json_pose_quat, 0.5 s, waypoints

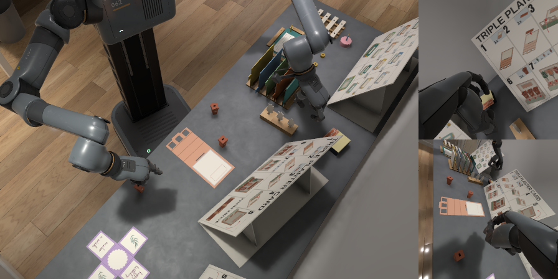R 603 -261 166, -3 -5 -100, 44 90 -6, 0, tips 35 77 95, 29 108 123, 6 40 64, -13 38 60. L 683 302 163, 1 1 -100, -97 -24 -1, 20, tips 17 -21 108, 26 -71 109, 6 -44 75, -13 -40 67. Camera 1075 -305 1195, -40 24 -88, 52 85 0
{"right": {"position": [0.603, -0.261, 0.166], "rotation": [0.008, -0.227, -0.973, 0.028], "gripper": 0.000, "thumb": [0.035, 0.077, 0.095], "index": [0.029, 0.108, 0.123], "middle": [0.006, 0.040, 0.064], "ring": [-0.013, 0.038, 0.060]}, "left": {"position": [0.683, 0.302, 0.163], "rotation": [0.006, -0.788, 0.615, 0.001], "gripper": 0.020, "thumb": [0.017, -0.021, 0.108], "index": [0.026, -0.071, 0.109], "middle": [0.006, -0.044, 0.075], "ring": [-0.013, -0.040, 0.067]}}

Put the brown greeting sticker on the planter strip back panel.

{"right": {"position": [0.638, -0.229, 0.129], "rotation": [0.006, -0.123, -0.992, 0.034], "thumb": [0.036, 0.077, 0.094], "index": [0.029, 0.111, 0.121]}, "left": {"position": [0.751, 0.393, 0.059], "rotation": [0.010, -0.818, 0.575, -0.003], "thumb": [0.017, -0.021, 0.107]}}
